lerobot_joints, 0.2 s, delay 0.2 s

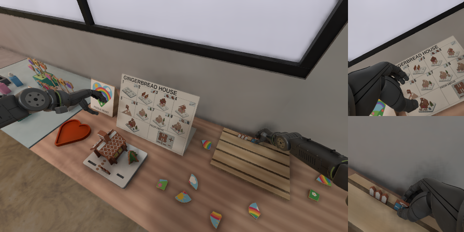R joints 54 48 -84 55 73 -17 43, 624 -387 47, 13 32 -94, 93 -36 1, 15, tips 12 25 105, 18 53 106, 3 54 105, -11 52 103, -23 58 92. L joints 82 83 -93 102 114 -24 -12, 541 341 300, 22 -38 -90, -91 25 -32, 45, tips 12 -10 104, 18 -68 106, 4 -68 105, -10 -69 102, -23 -70 92. Torso joints 892. Base. Camera 134 8 703, 69 6 -72, 9 -100 0
{"right_j1.pos": 53.8, "right_j2.pos": 48.5, "right_j3.pos": -83.6, "right_j4.pos": 54.6, "right_j5.pos": 73.1, "right_j6.pos": -17.3, "right_j7.pos": 42.6, "right_grip.pos": 19, "right_thumb_x.pos": 12.5, "right_thumb_y.pos": 25.2, "right_thumb_z.pos": 104.8, "right_index_x.pos": 18.0, "right_index_y.pos": 52.6, "right_index_z.pos": 105.6, "right_middle_x.pos": 3.2, "right_middle_y.pos": 53.6, "right_middle_z.pos": 105.3, "right_ring_x.pos": -10.8, "right_ring_y.pos": 52.3, "right_ring_z.pos": 102.6, "right_little_x.pos": -23.0, "right_little_y.pos": 58.2, "right_little_z.pos": 92.0, "left_j1.pos": 82.3, "left_j2.pos": 82.7, "left_j3.pos": -93.4, "left_j4.pos": 101.9, "left_j5.pos": 114.1, "left_j6.pos": -24.0, "left_j7.pos": -12.3, "left_grip.pos": 56, "left_thumb_x.pos": 12.4, "left_thumb_y.pos": -10.3, "left_thumb_z.pos": 104.5, "left_index_x.pos": 17.9, "left_index_y.pos": -67.9, "left_index_z.pos": 105.7, "left_middle_x.pos": 3.5, "left_middle_y.pos": -67.8, "left_middle_z.pos": 105.5, "left_ring_x.pos": -10.5, "left_ring_y.pos": -68.6, "left_ring_z.pos": 102.0, "left_little_x.pos": -22.8, "left_little_y.pos": -70.3, "left_little_z.pos": 91.6, "t1.pos": 891.9, "forward.pos": 0.0, "left.pos": 0.0, "turn_left.pos": 0.0}

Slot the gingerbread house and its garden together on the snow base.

{"right_j1.pos": 53.6, "right_j2.pos": 47.3, "right_j3.pos": -83.5, "right_j4.pos": 53.8, "right_j5.pos": 71.6, "right_j6.pos": -17.3, "right_j7.pos": 44.0, "right_grip.pos": 0, "right_thumb_x.pos": 12.5, "right_thumb_y.pos": 34.0, "right_thumb_z.pos": 104.9, "right_index_x.pos": 18.1, "right_index_y.pos": 42.5, "right_index_z.pos": 105.8, "right_middle_x.pos": 3.2, "right_middle_y.pos": 45.5, "right_middle_z.pos": 105.4, "right_ring_x.pos": -10.8, "right_ring_y.pos": 43.0, "right_ring_z.pos": 101.7, "right_little_x.pos": -23.1, "right_little_y.pos": 48.8, "right_little_z.pos": 92.0, "left_j1.pos": 82.3, "left_j2.pos": 82.7, "left_j3.pos": -93.4, "left_j4.pos": 101.9, "left_j5.pos": 114.1, "left_j6.pos": -24.0, "left_j7.pos": -12.3, "left_grip.pos": 56, "left_thumb_x.pos": 12.5, "left_thumb_y.pos": -10.4, "left_thumb_z.pos": 104.5, "left_index_x.pos": 17.9, "left_index_y.pos": -67.3, "left_index_z.pos": 105.4, "left_middle_x.pos": 3.6, "left_middle_y.pos": -67.5, "left_middle_z.pos": 105.4, "left_ring_x.pos": -10.6, "left_ring_y.pos": -68.1, "left_ring_z.pos": 102.0, "left_little_x.pos": -22.6, "left_little_y.pos": -70.0, "left_little_z.pos": 91.4, "t1.pos": 891.9, "forward.pos": 0.0, "left.pos": 0.1, "turn_left.pos": 0.0}
